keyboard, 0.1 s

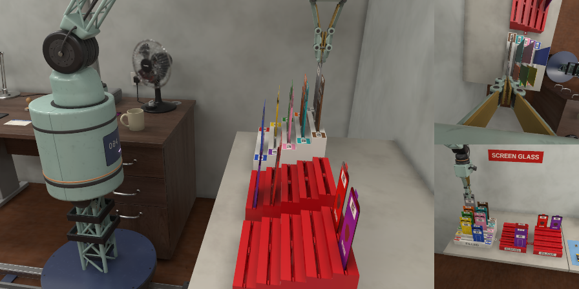R 331 199 1153, 0 100 0, -99 0 16, 1. Base. Camera 535, 0 40 91, 100 0 0

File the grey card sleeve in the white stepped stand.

> f4 x1
